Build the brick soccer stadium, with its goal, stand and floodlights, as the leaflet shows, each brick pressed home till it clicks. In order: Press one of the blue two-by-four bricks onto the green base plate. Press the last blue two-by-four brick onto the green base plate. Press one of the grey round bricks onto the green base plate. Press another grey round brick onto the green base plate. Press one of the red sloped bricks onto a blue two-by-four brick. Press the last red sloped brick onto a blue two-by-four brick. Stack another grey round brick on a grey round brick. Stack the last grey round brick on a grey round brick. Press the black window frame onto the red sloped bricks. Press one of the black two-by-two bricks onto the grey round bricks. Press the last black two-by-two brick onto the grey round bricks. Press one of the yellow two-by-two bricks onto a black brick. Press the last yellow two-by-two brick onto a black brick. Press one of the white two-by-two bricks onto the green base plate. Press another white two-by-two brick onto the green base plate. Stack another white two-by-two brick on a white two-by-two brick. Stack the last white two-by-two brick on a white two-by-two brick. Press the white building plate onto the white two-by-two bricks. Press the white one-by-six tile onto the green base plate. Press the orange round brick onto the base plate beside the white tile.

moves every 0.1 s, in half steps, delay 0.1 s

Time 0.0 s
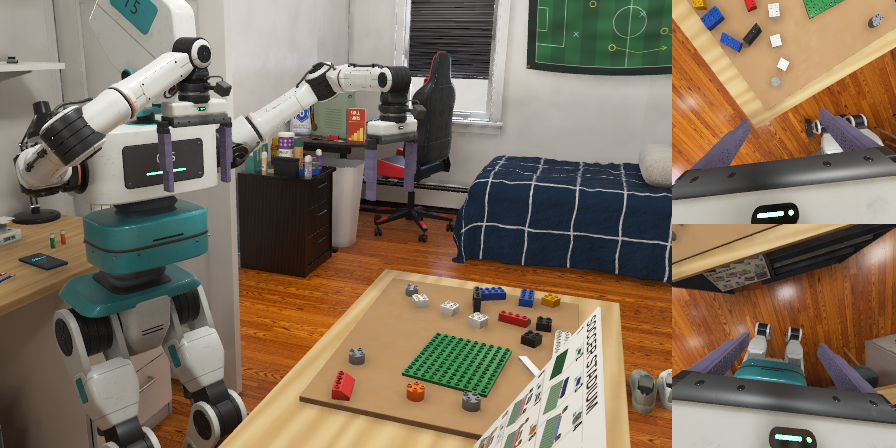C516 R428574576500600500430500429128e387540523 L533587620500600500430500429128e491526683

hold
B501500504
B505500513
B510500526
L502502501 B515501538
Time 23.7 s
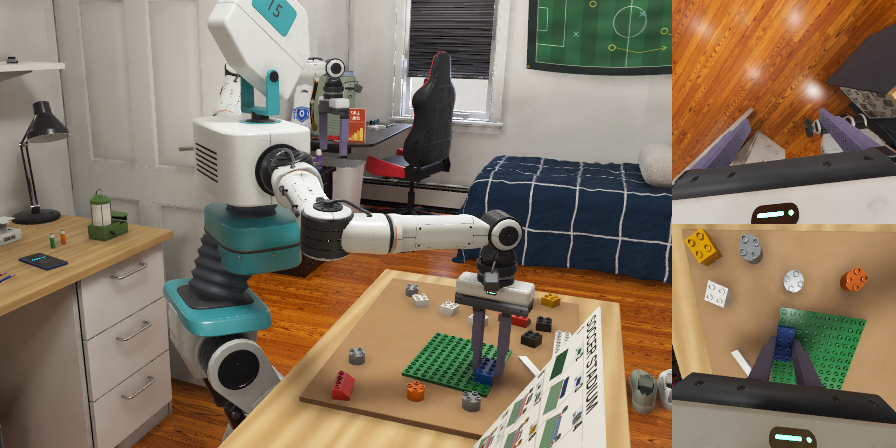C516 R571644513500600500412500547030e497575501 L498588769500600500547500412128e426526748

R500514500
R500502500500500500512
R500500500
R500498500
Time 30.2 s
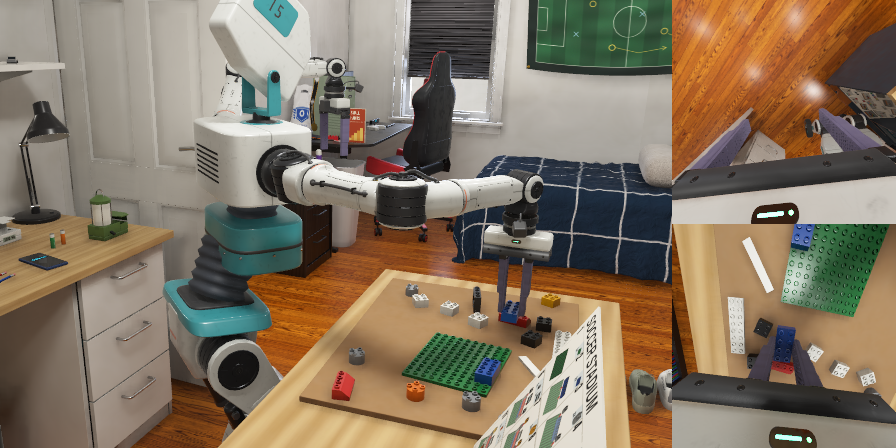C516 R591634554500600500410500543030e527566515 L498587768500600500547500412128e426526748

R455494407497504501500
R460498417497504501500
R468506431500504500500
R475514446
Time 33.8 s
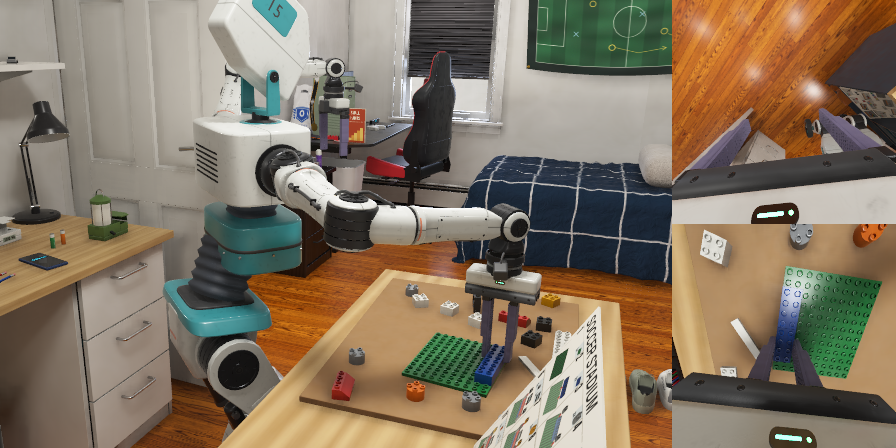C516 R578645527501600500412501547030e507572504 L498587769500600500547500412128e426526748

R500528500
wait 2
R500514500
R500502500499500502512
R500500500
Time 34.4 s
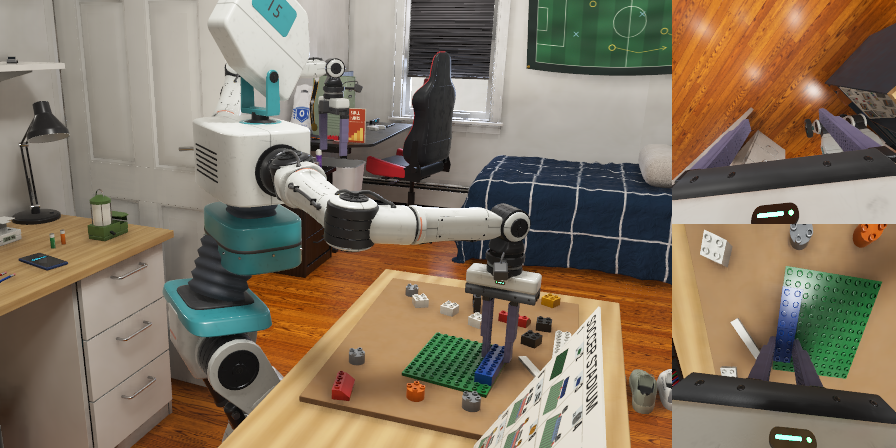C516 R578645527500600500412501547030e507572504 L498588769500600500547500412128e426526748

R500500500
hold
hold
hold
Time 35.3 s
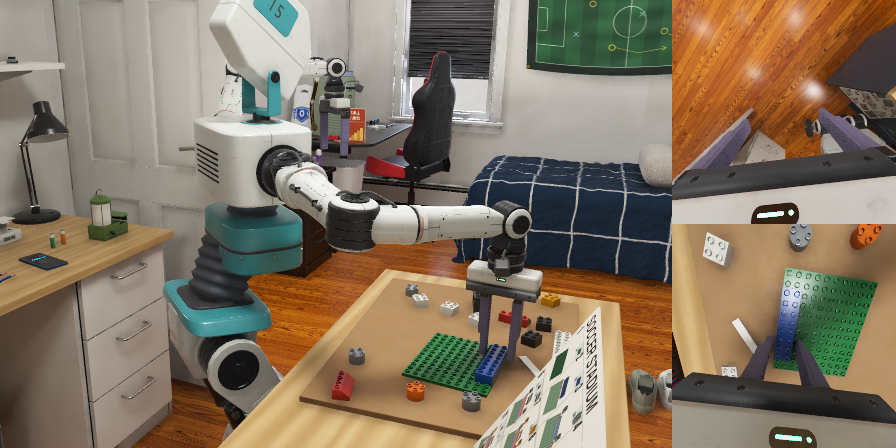C516 R578642527500600500412500547042e507572504 L498587768500600500547500412128e426526748

R478460560500496500510
R468472588500494500500
R463488608502492501509
R459496613501492503500
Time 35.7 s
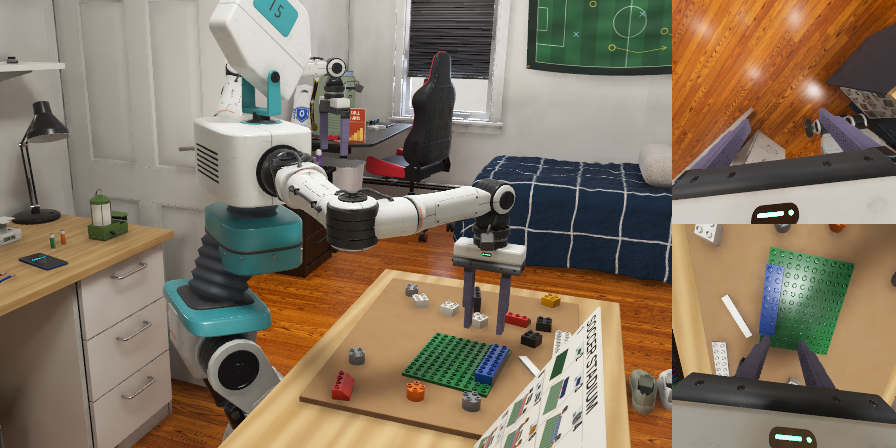C516 R574635539501600499410501545052e507571504 L498587768500600500547500412128e426526748

R458496615501492503500
R460496617502492501500
R458498617502492501500
R458498615502492501500
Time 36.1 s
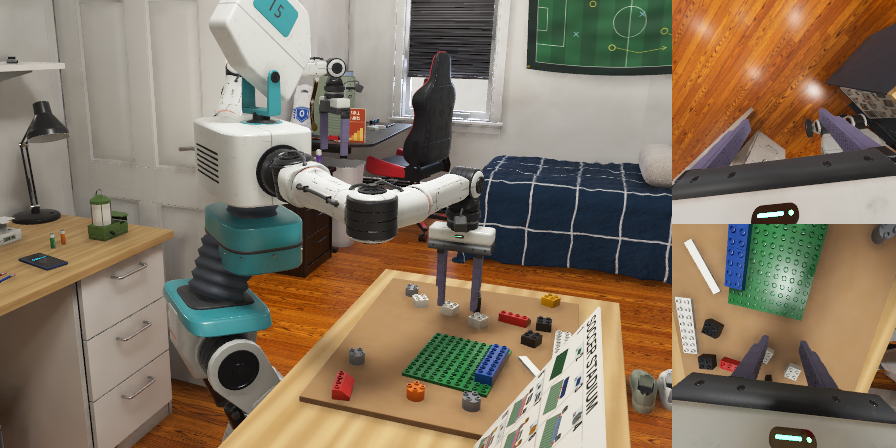C516 R564634567500600499408501538058e515569508 L498587768500600500547500412128e426526748

R458498615502494501500e570476549 Le500498500
R458498615502494501500e573468558
R462496612502492501500
R462500605501492503500
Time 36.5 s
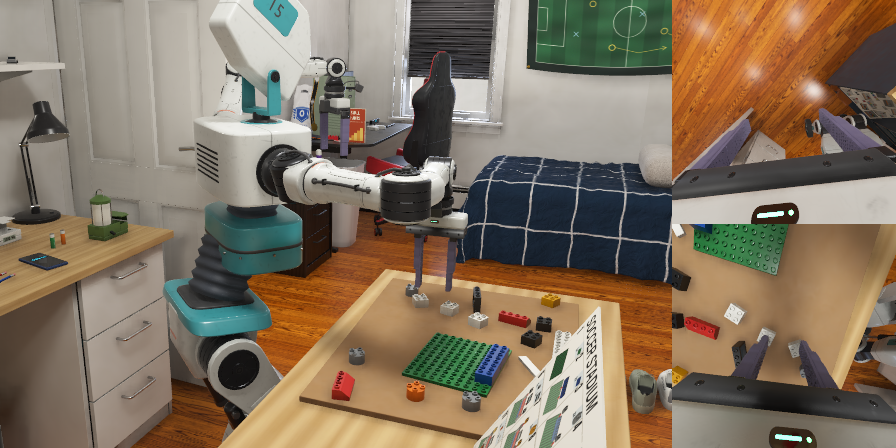C516 R555634592501600499406501534058e530564518 L498587768500600500547500412128e426525748

R466502594502494501500
R472508577502494501500
R479514558
R490520535502498501500
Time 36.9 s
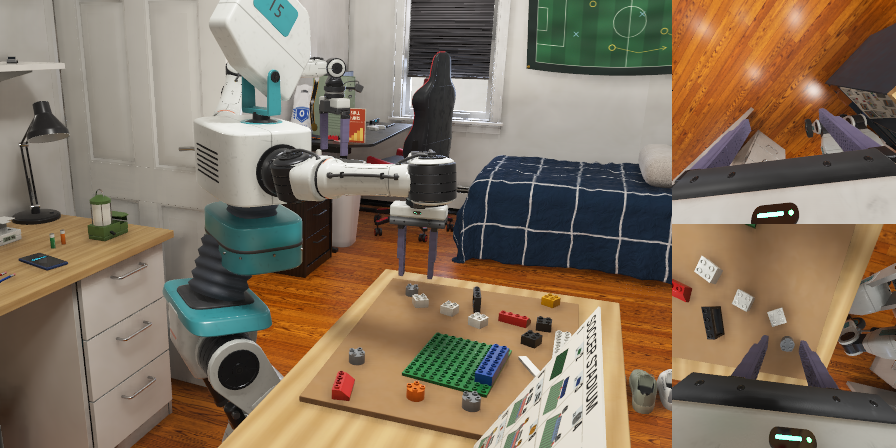C516 R548635610500600499404500529058e544560535 L498587768500600500547500412128e426525748

R496522511
R500516500
R501508498
hold
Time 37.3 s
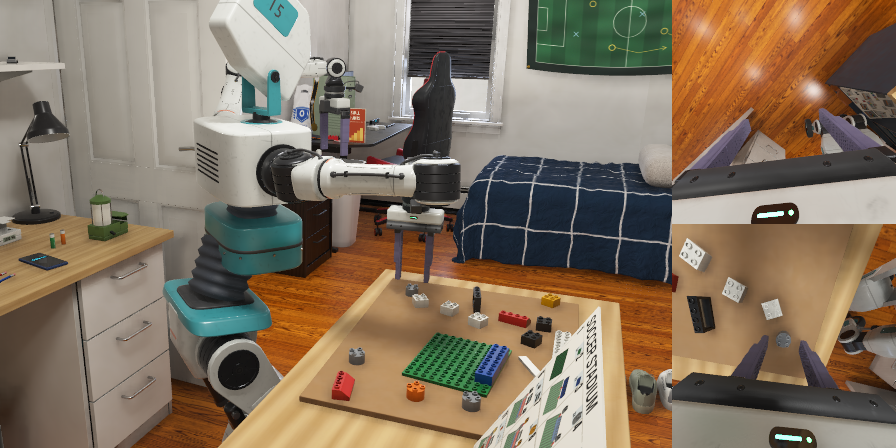C516 R547639613500600500404500528058e547561539 L498587768500600500547500412128e426525748

R500502500
hold
hold
R502512501500498500500
R501522503500496500490
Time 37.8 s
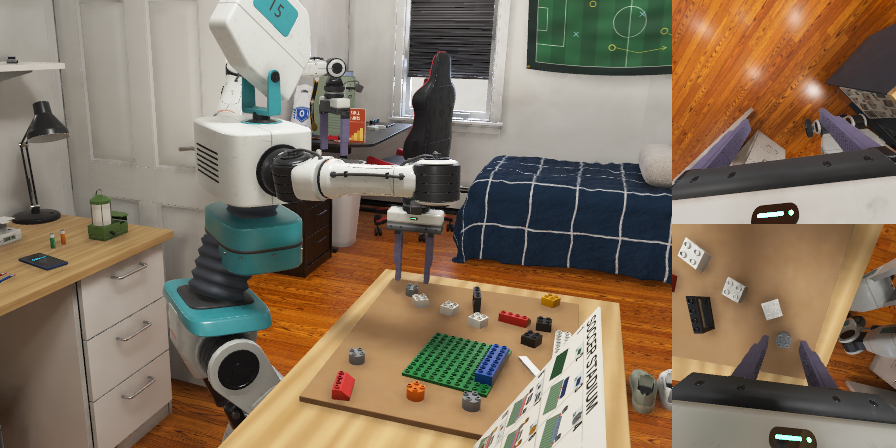C516 R547639613500600500404500528058e547561539 L498587768500600500547500412128e426525748

R499528502
R500526500e502502505
R500522500
R502512501
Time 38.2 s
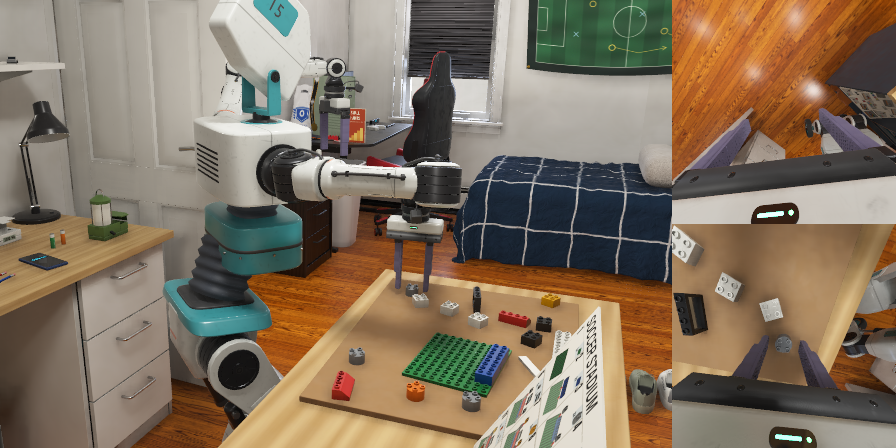C516 R547645613500600500404500527048e547563540 L498587768500600500547500412128e426525748

R500506500
R500502500
R500500500501500498460
R500500500500500500460
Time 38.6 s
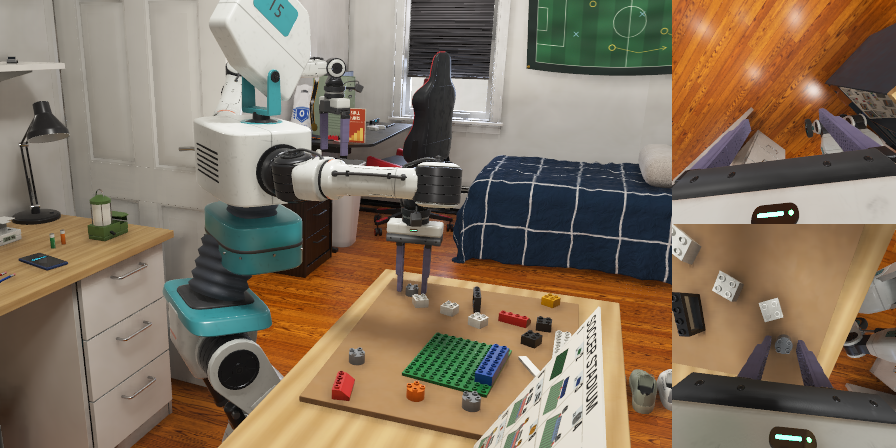C516 R547646613500600500404500527037e547563540 L498587768500600500547500412128e426525748

R500500500500500500469
hold
hold
hold
R500488500
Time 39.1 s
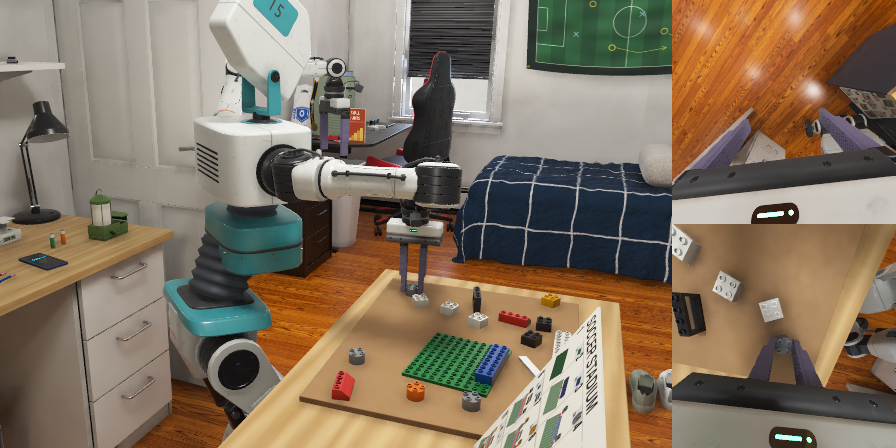C516 R548646613500600500404500527030e547563540 L498587768500600500547500412128e426525748

R501474496
R509458480500502500500
R519448458500506500500
R534458429500508500500
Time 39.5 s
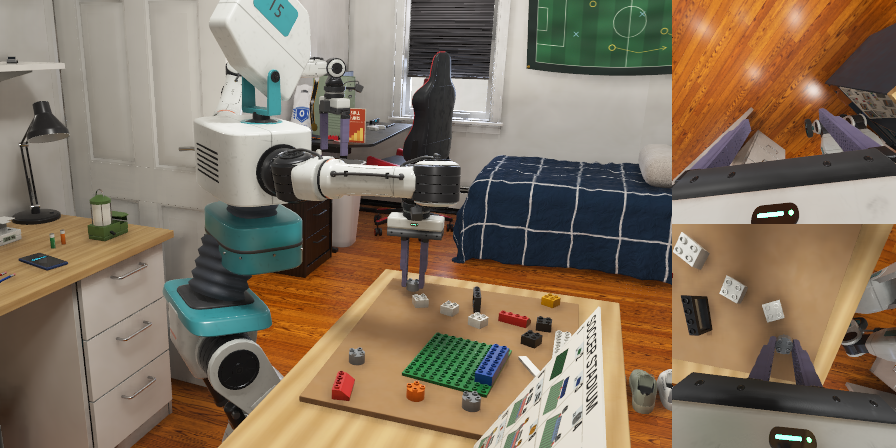C516 R548641612500600500404500527030e546562537 L498587768500600500547500412128e426525748

R544478407499508502500
R548490396499508502500
R551496395498508499500
R550498397496508499500
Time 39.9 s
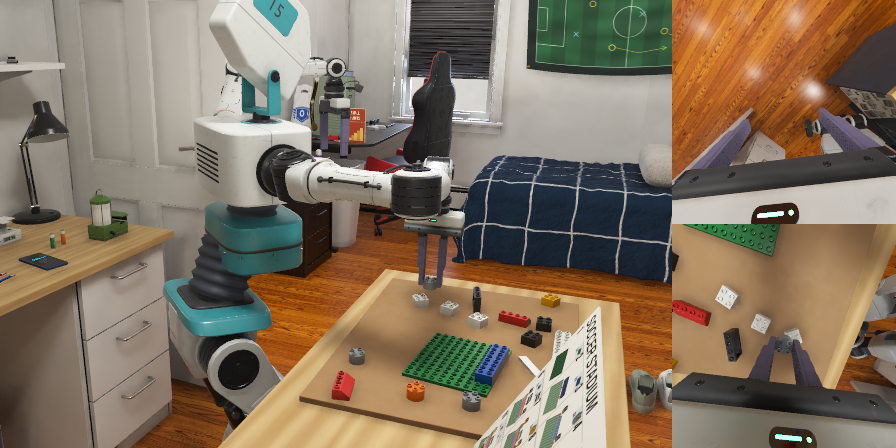C516 R557635593499600501406499533030e534564521 L498587768500600500547500412128e426525748

R550498397498508499500
R551496395498508499500
R549498394498508499500
R550498397498508499500
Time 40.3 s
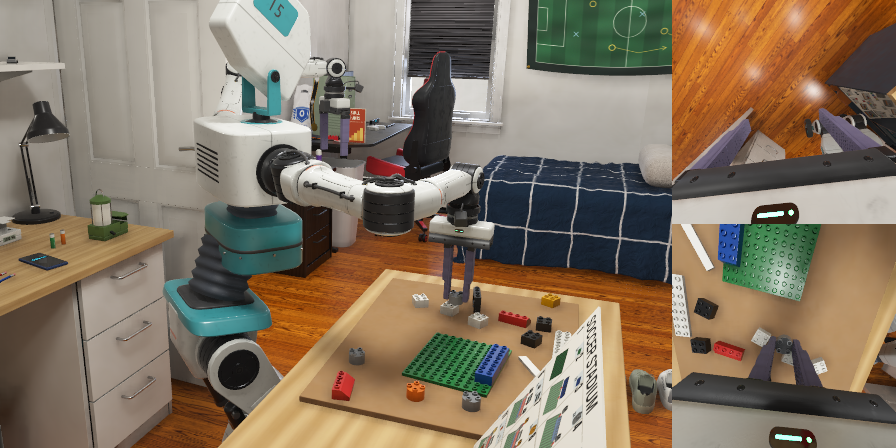C516 R568634571500600501408499539030e521567511 L498587768500600500547500412128e426525748

R549498399498508499500
R545500406498506499500
R541502417498506499500
R533508433498506499500
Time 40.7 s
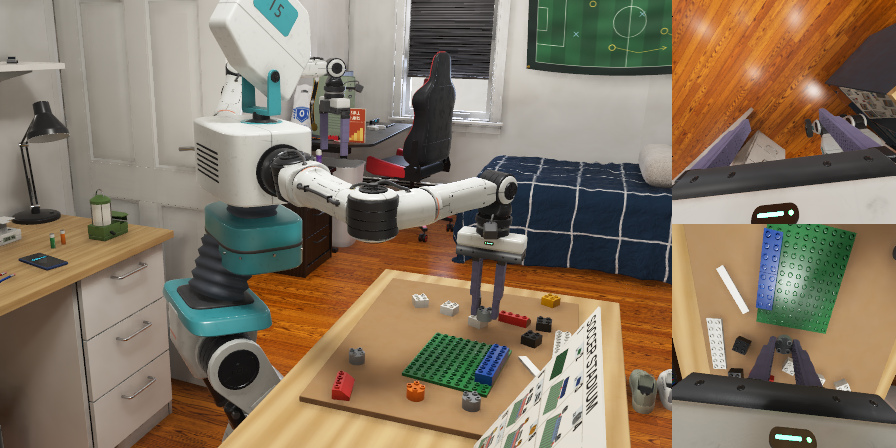C516 R578634549499600501410499544030e515569508 L498587768500600500547500412128e426525748

R525514448499504497500
R515520471
R505522491
R502516501
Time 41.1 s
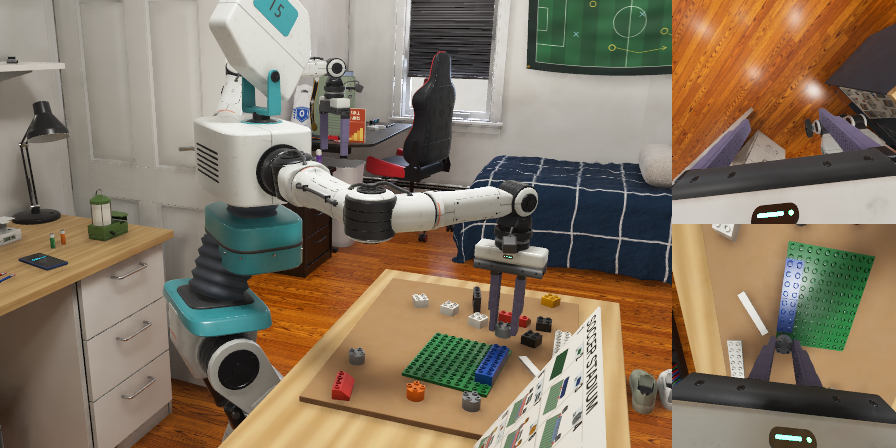C516 R584636537500600501411500546030e515569507 L498587768500600500547500412128e426525748

R501508503
R500504500
hold
hold
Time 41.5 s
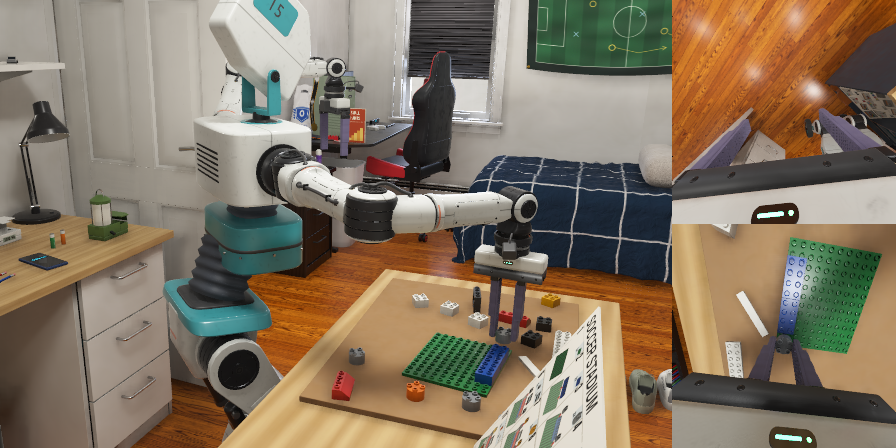C516 R584639537500600500411500546030e515569507 L498587768500600500547500412128e426525748

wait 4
R501502503500502500500
R501504504
R501510503
R500516500
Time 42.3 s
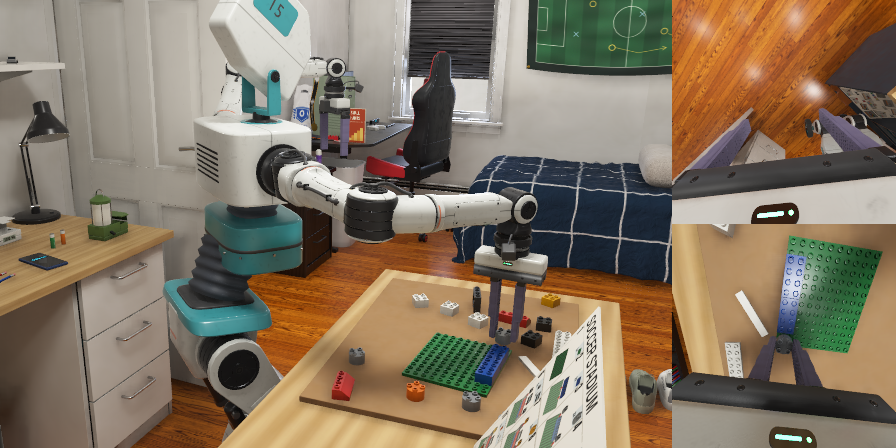C516 R584640538500600500412500547030e515569508 L498587768500600500547500412128e426525748

R500514500
R498510499
R499508497
R501508498
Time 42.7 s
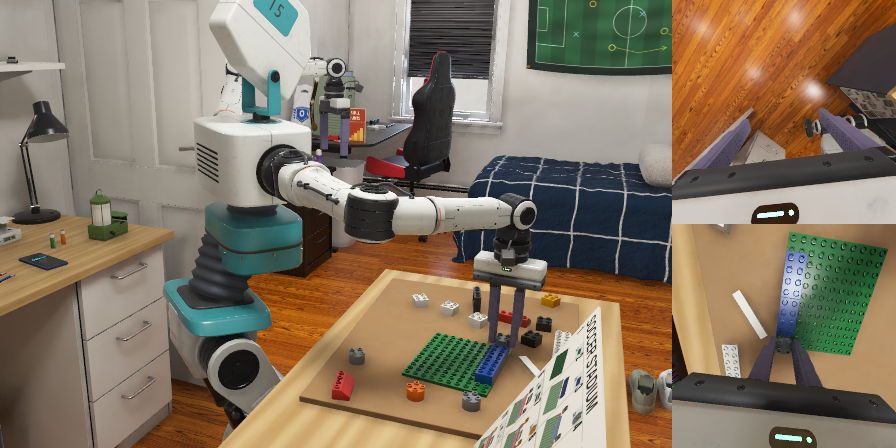C516 R584642537500600500412500547030e515569508 L498587768500600500547500412128e426525748

R500508500
R500506500
R500506500
R500508500
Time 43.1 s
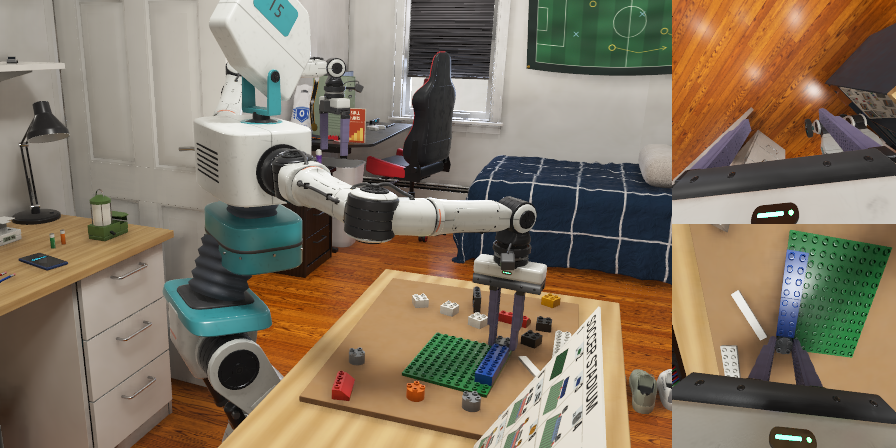C516 R584644537500600500412500547030e515569508 L498587768500600500547500412128e426525748

R500510500
R500514500
R500518500
R500518500
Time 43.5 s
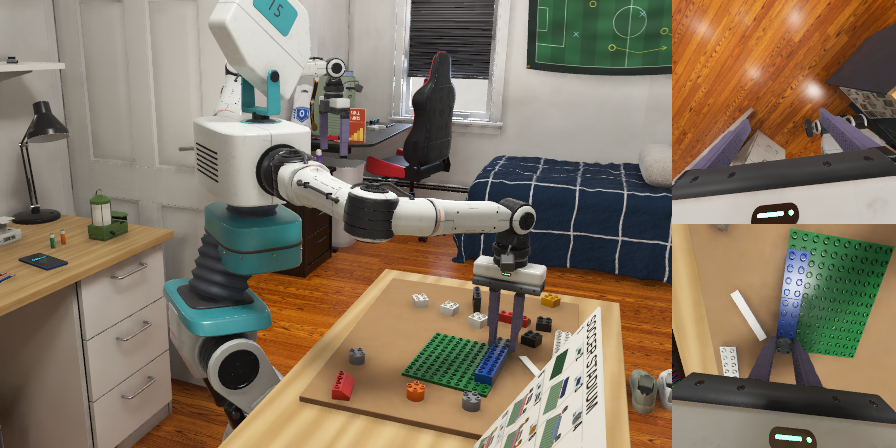C516 R584645537500600500412500547030e515569508 L498587768500600500547500412128e426525748

R500520500
R500522500
R500524500
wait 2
R500512500
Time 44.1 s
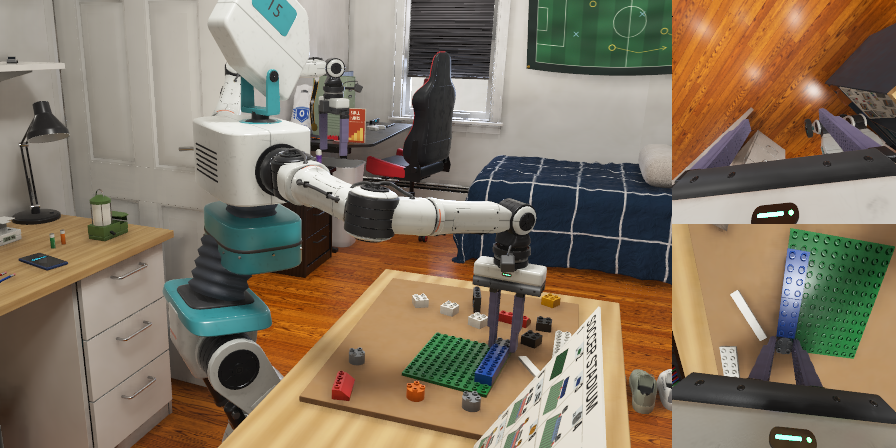C516 R584645537500600500412500547030e516569508 L498587769500600500547500412128e426525748

R498502499500500500512
R498500499
hold
hold
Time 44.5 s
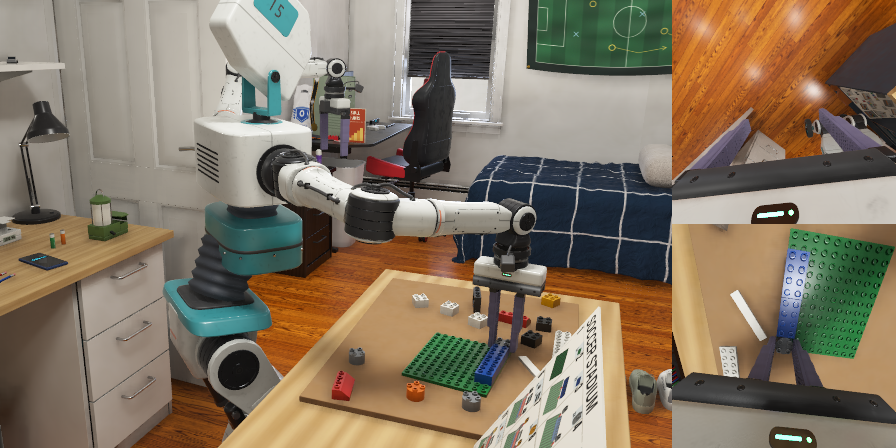C516 R584645537500600500412500547040e515569508 L498587768500600500547500412128e426526748

hold
hold
R502484501
R499468504500498500507
R483462511500480500500
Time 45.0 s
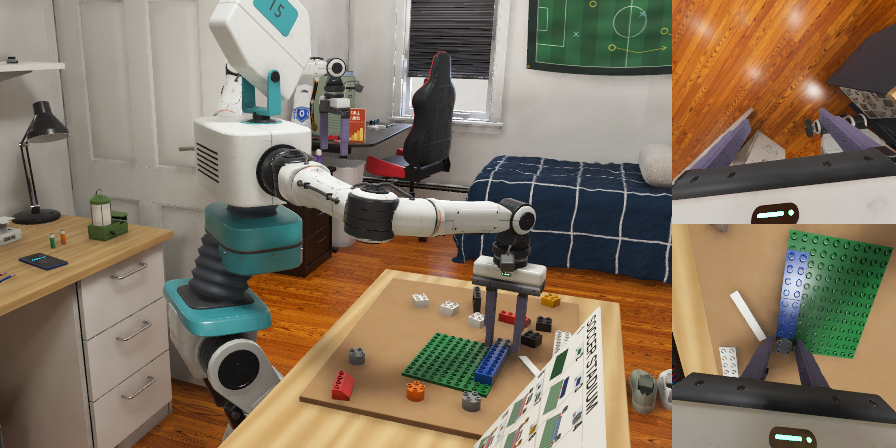C516 R584644537500600500412500547042e515569508 L498587768500600500547500412128e426525748

R466466517500460500514
R455476524500450500500
R449488528499448502500
R447496530499448502500
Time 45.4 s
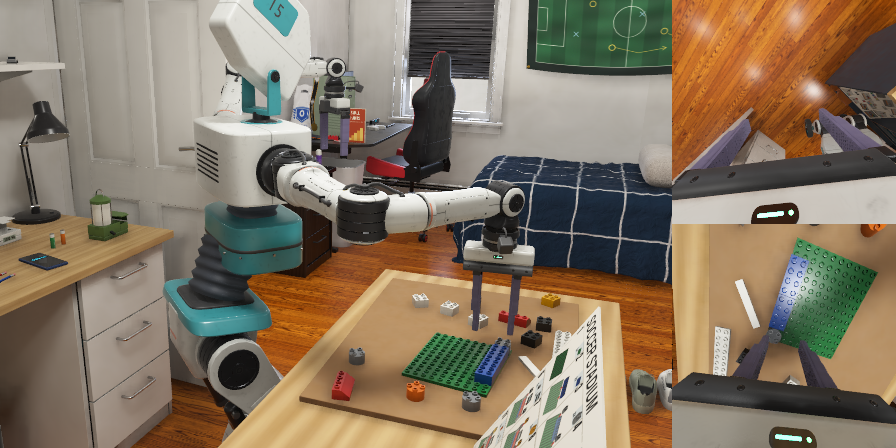C516 R579637540501600500404501529056e511569506 L498587768500600500547500412128e426525748

R447502530499450502500
R446502532502450501500e475508493
R446502532502450501503e477512494
R447502530501450503500
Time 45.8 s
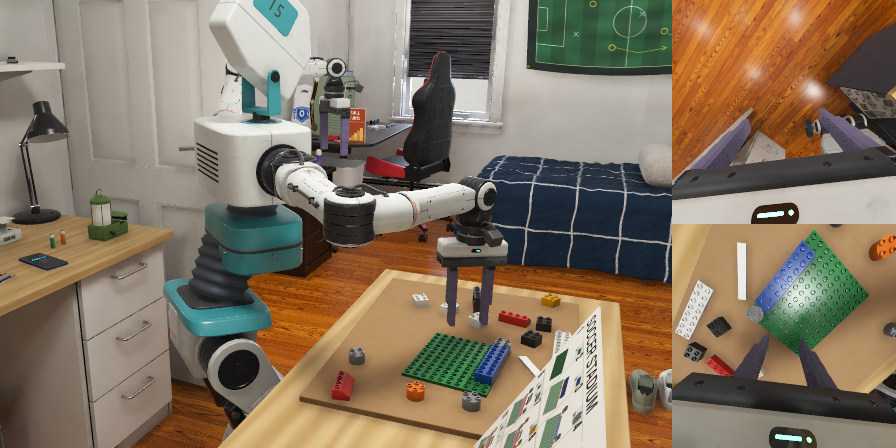C516 R566636547501600500401501485056e505570503 L498587768500600500547500412128e426525748

R447502530499452502500
R452502527499456502500
R460500522501464503500
R477500511502480501500
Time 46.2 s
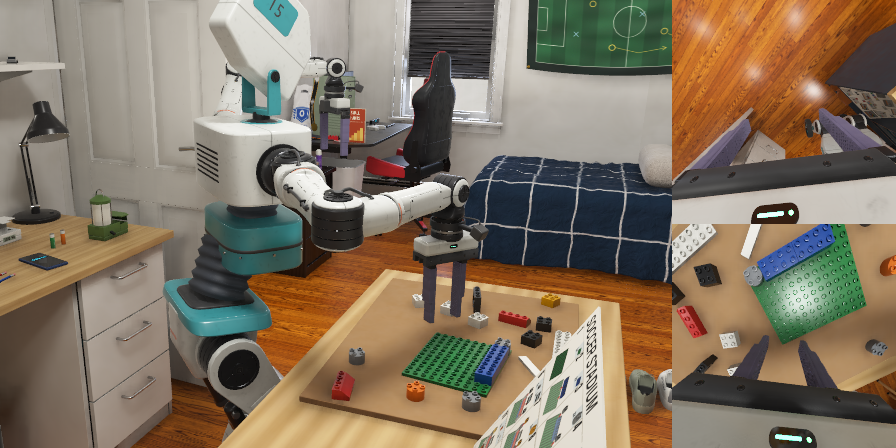C516 R555636554501600499413500451056e501571502 L498587768500600500547500412128e426525748

hold
hold
R500502500499500502500
hold
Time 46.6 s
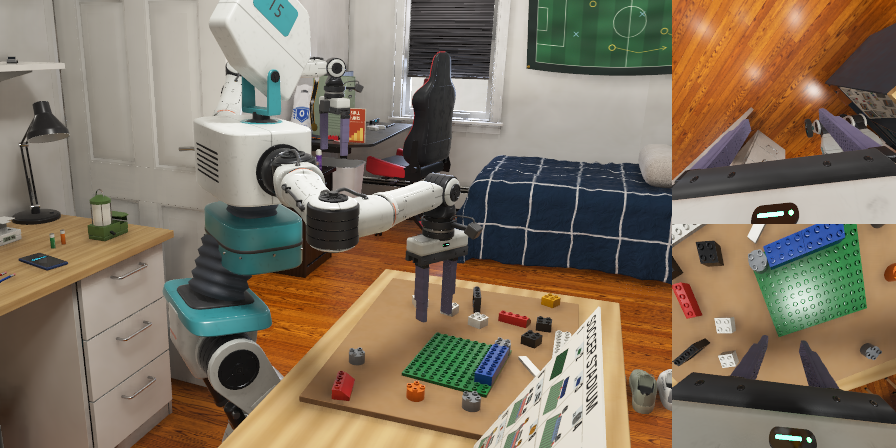C516 R552636555501600500418501443059e499571501 L498587768500600500547500412128e426525748

R500500500
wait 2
B500500499
B500500491
B500500476
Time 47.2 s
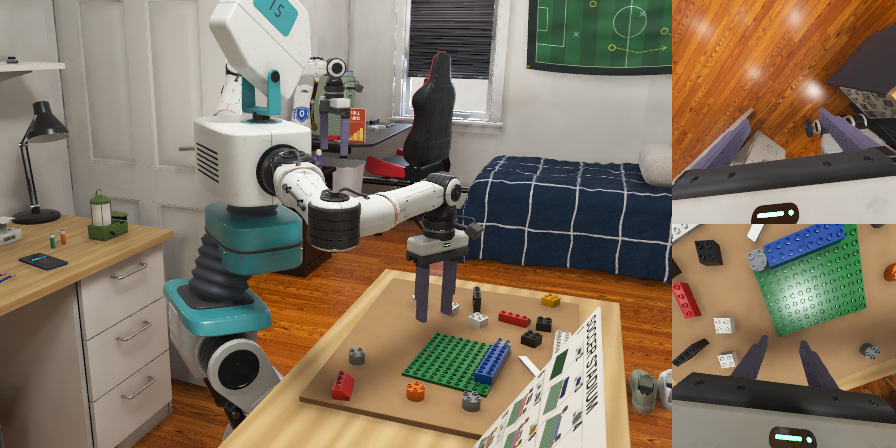C516 R552636555500600500418500443059e499571501 L498587768500600500547500412128e426525748

L503500499 B500500460
B500500446
R499500497 B500500437
L501500498 B500500433
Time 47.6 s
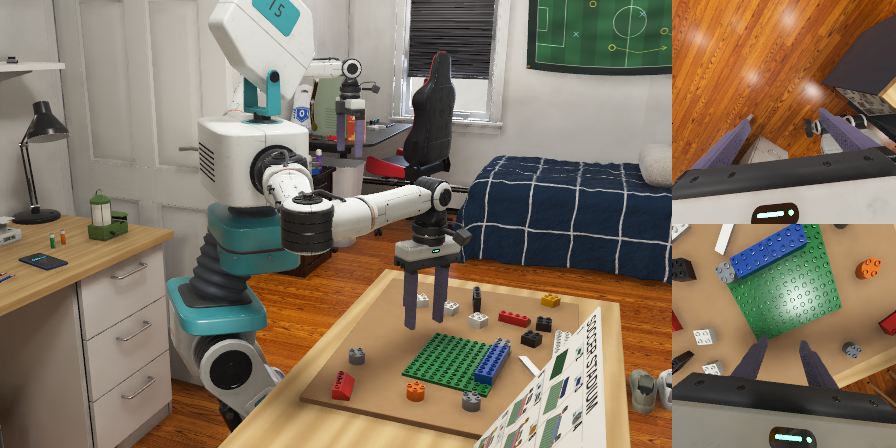C516 R544636543500600500412500452059e486571496 L514587761500600500537500407128e440525748

B500500433
B500500439
B500500449
B500500462
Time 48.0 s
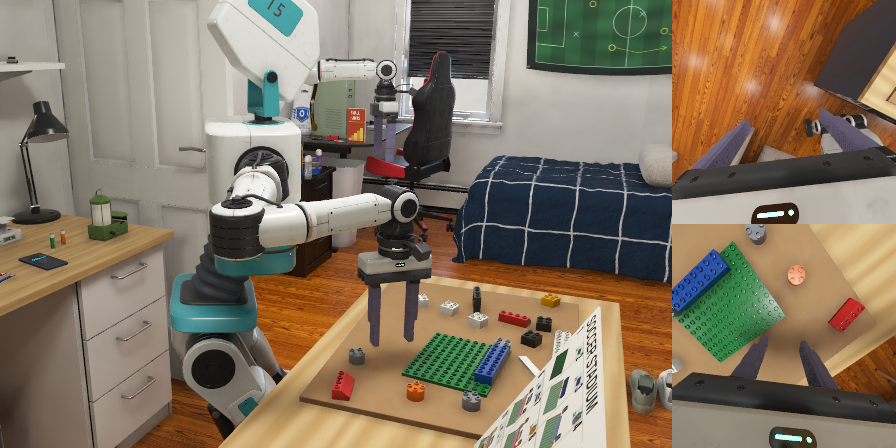C516 R525636524500600500404500471059e459571489 L540587743500600500518500402128e465525746

L499500502 B500500478
R501500503
R503500503 L499500504
hold
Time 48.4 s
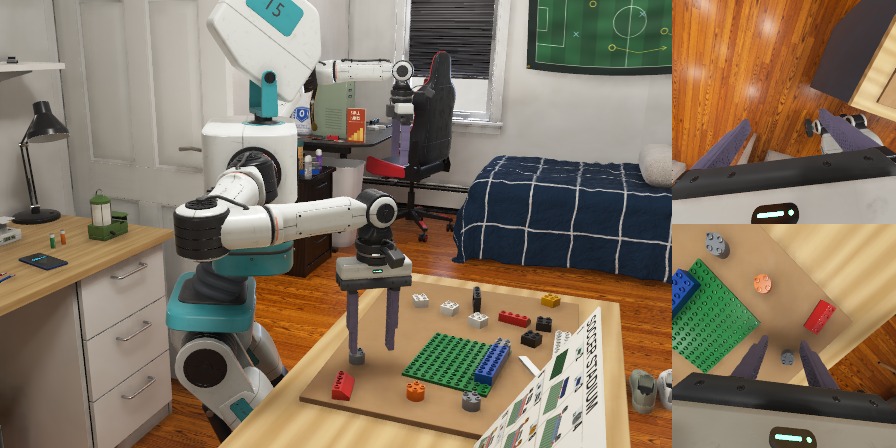C516 R517636518500600500402500478059e449571488 L549587735500600500510500401128e474525743

hold
hold
R486494521
R472488541
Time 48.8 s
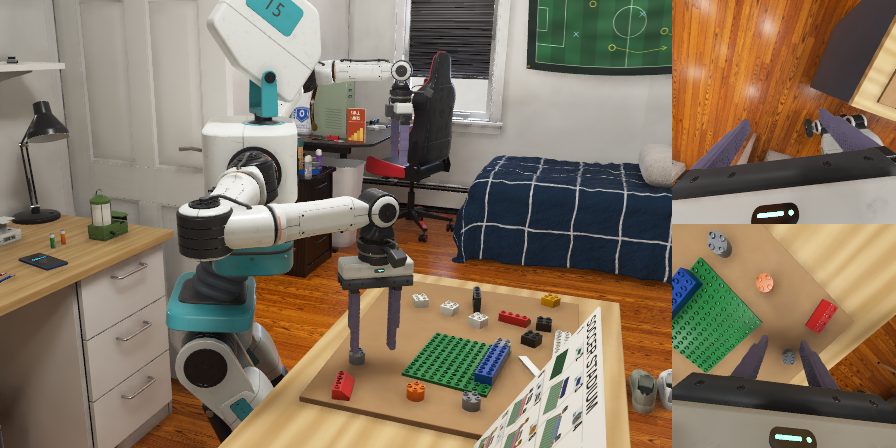C516 R518636518500600500402500478059e450571488 L548587736500600500510500401128e474525744

R467494545
R471506540500498500500
R482514525
R495518509
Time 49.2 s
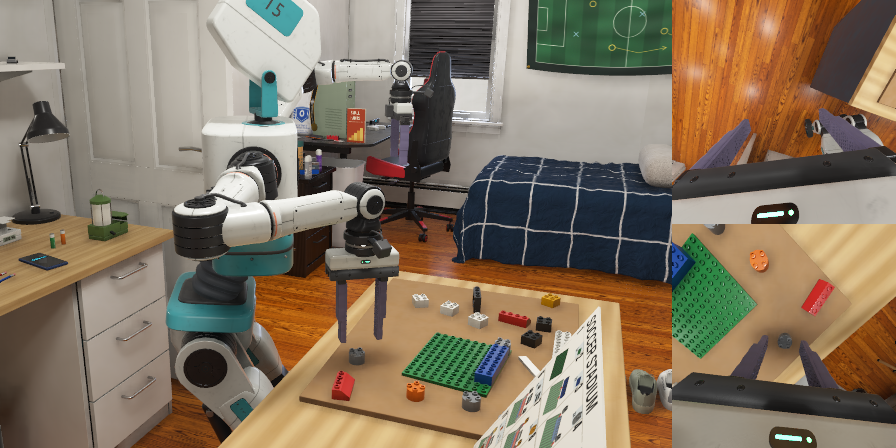C516 R512636527500600499403500477059e448570488 L548587736500600500510500401128e474525744

R500516500
R500510500
R500504500
hold
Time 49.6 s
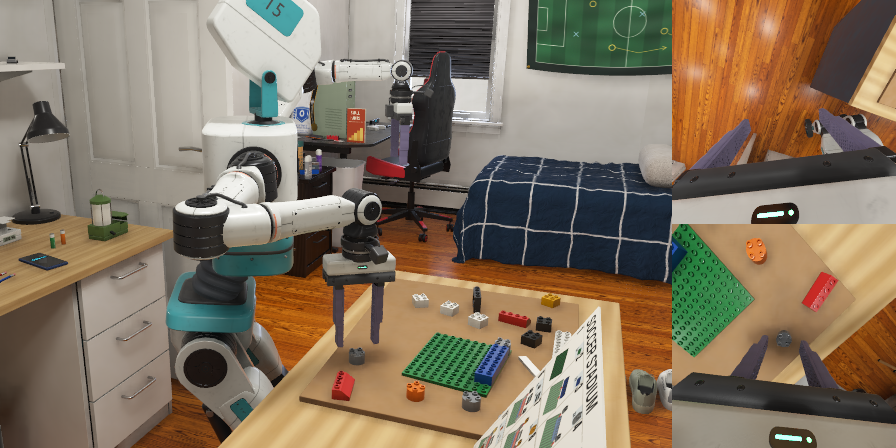C516 R511639528500600500403500477059e448570488 L548587736500600500510500401128e474525744

hold
hold
R501512498
R501524498500502500489
R500528500
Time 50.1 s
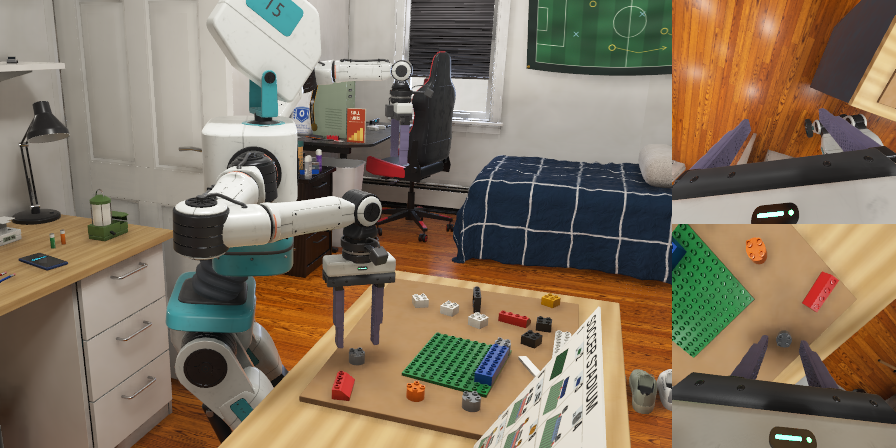C516 R511640528500600500403500477059e448570488 L548587736500600500510500401128e474525744

R500526500
R500520500
R500514500
hold
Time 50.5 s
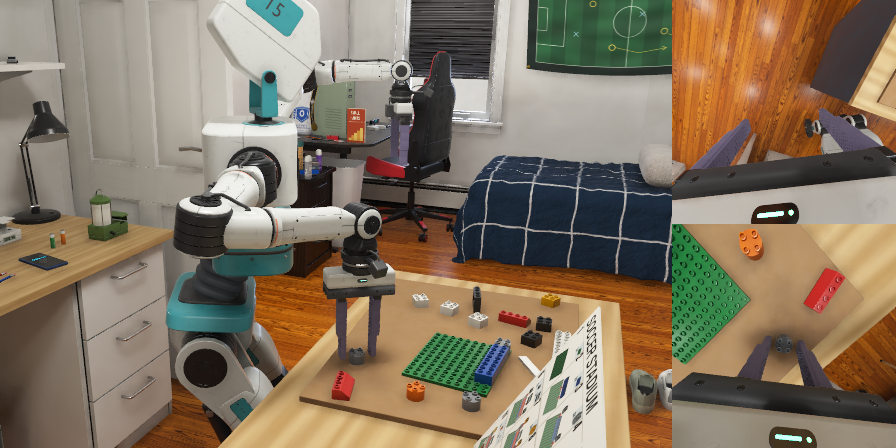C516 R511645528500600500402500478048e448569488 L548587736500600500510500401128e474525744

hold
hold
R502500501500500500460
R502500501500500500460
R500500500500500500460
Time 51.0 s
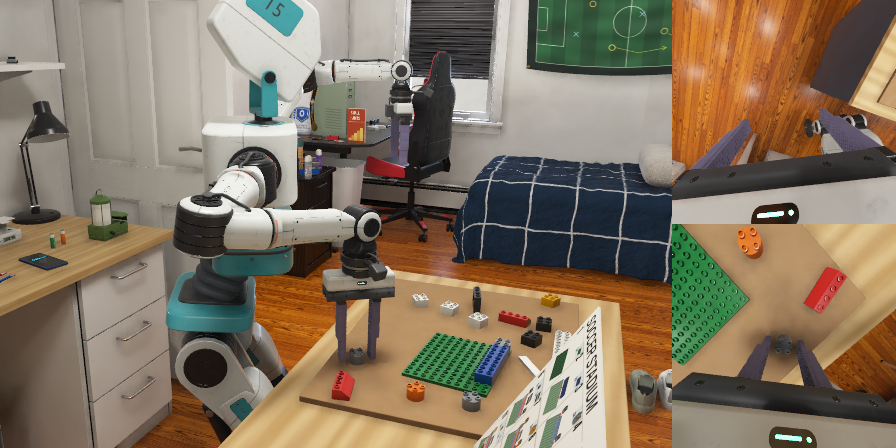C516 R511646528500600500402500478048e449569488 L548587736500600500510500401128e474525744

hold
R500500500500500500460
R500500500500500500490
R500500500500500500490
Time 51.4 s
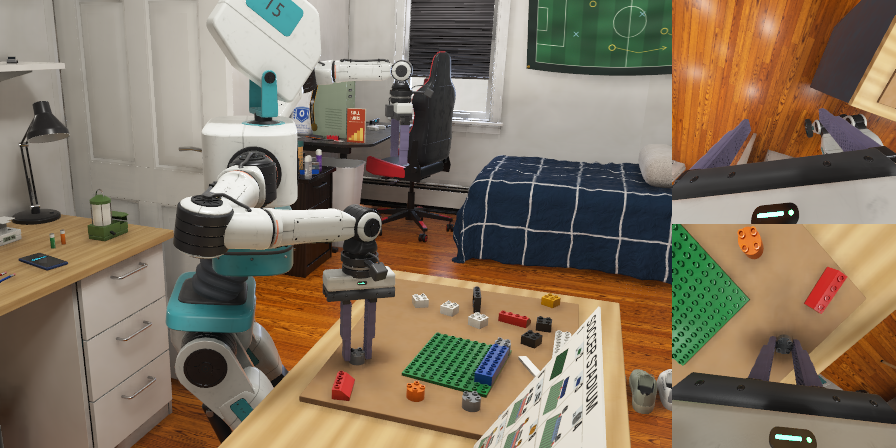C516 R511646528500600500402500478030e449569488 L548587736500600500510500401128e474525744

R500500500500500500490
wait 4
R500488500
R505476498e496506499
R529472485500512500500e515510499
R557472472500524500500
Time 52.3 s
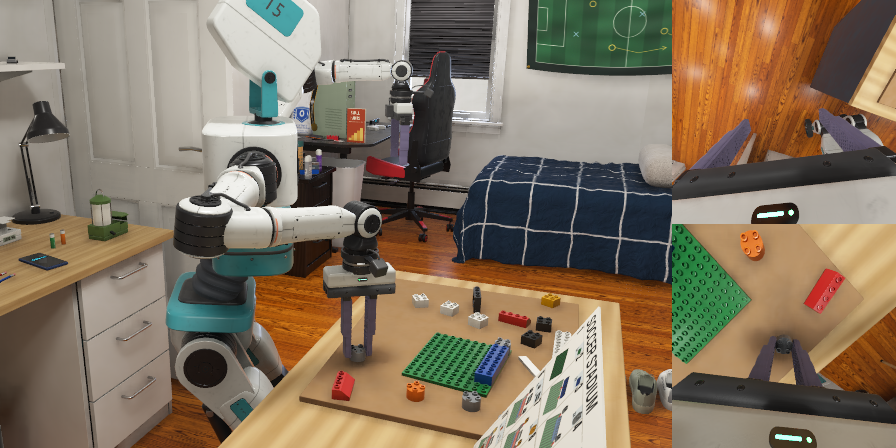C516 R512644528500600500402500478030e448570488 L548587736500600500510500401128e474526744

R582476462500532500500
R593482455500536500500
R601484451500536500500
R601486451498536499500
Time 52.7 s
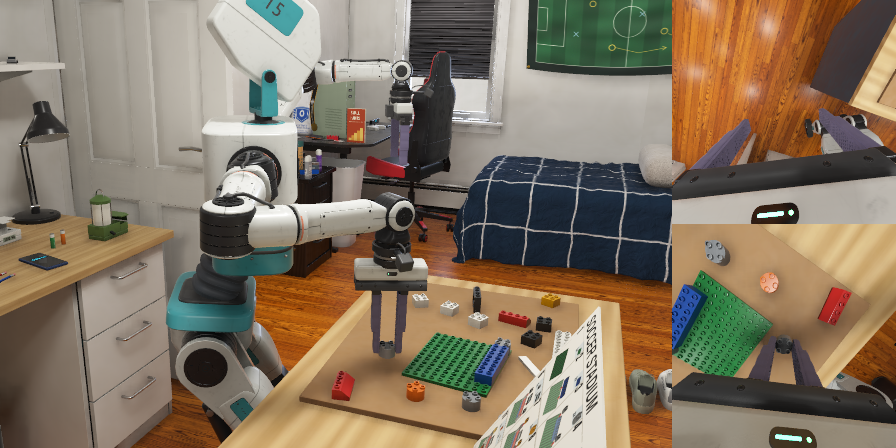C516 R528638520499600500400499500030e460569487 L548587736500600500510500401128e474525744

R601486451499536497500
R598486453499536497500
R588490455497534497500
R580494461497530497500
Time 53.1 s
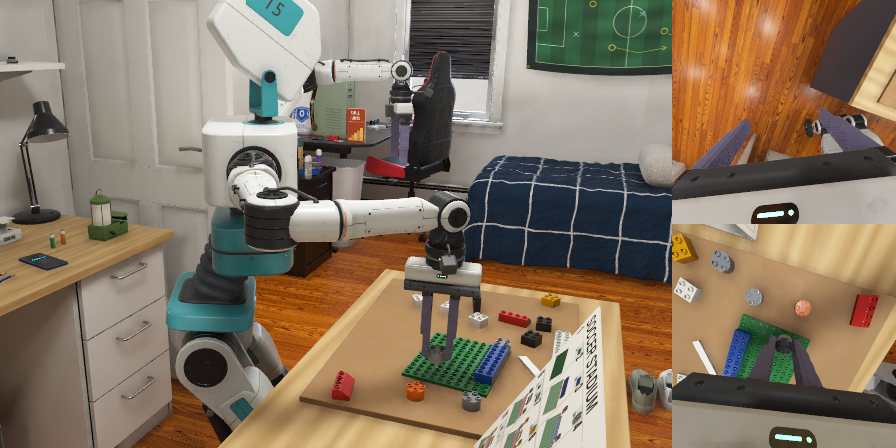C516 R549635510499600501404498527030e477567490 L548587736500600500510500401128e474525744

R565502466499524497500
R550510473498520499500
R529518485
R510520495498504499500
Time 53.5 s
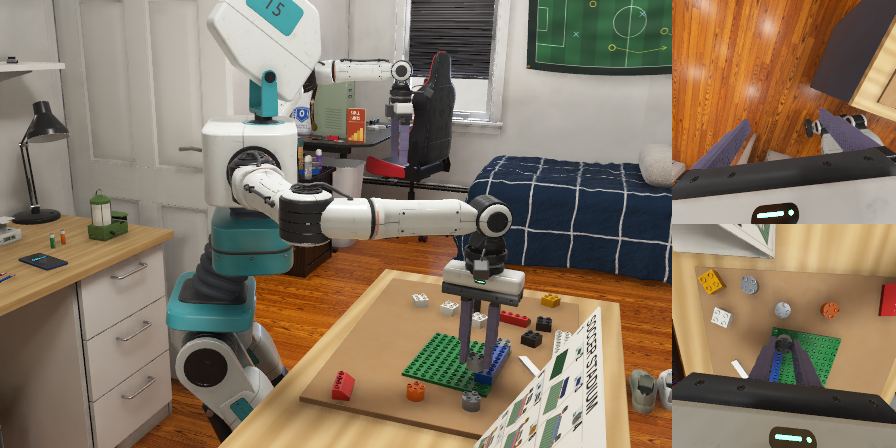C516 R564635503499600501411499545030e490566494 L548587736500600500510500401128e474525744

R501516498
R498510499
hold
hold
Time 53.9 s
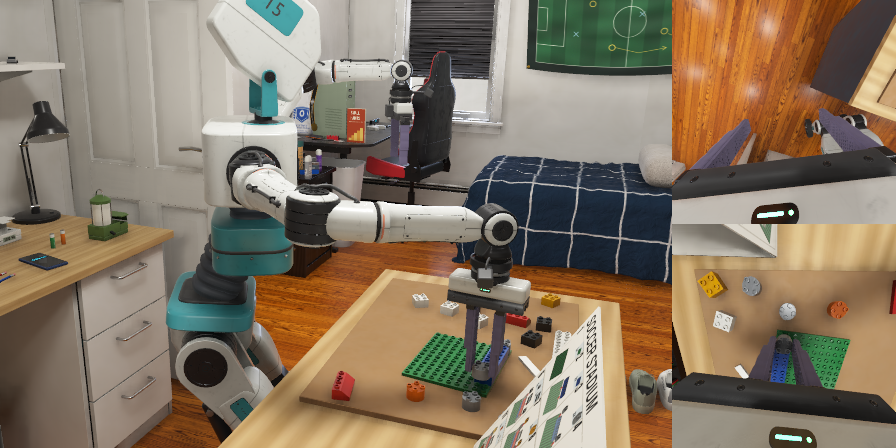C516 R565639502499600500412500547030e491567495 L548587736500600500510500401128e474525744

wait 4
R501502498
R501506496
R501512498
R500516500
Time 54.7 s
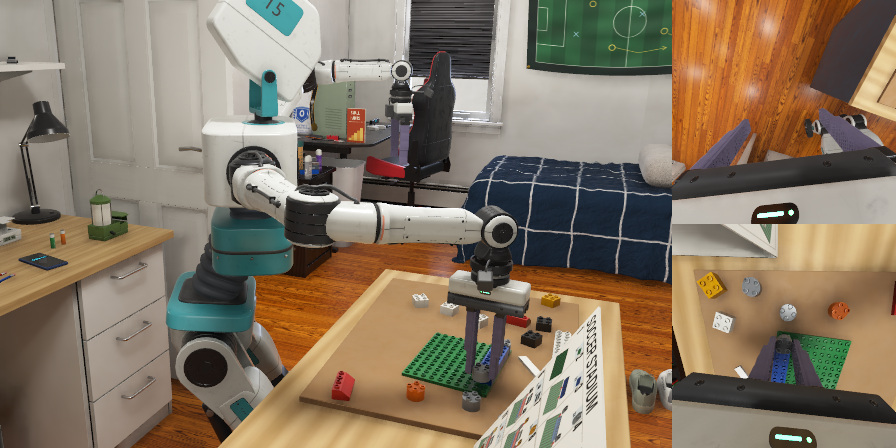C516 R565640501500600500412500547030e491567495 L548587736500600500510500401128e474525744

R499514502
R501510503
R501508503
R500506500
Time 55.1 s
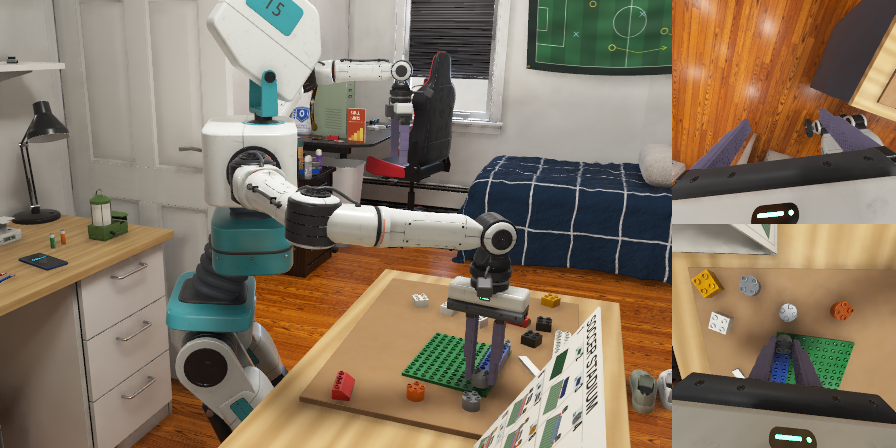C516 R565642502500600500412500547030e491568495 L548587736500600500510500401128e474525744

R500506500
R500508500
R500508500
R500508500
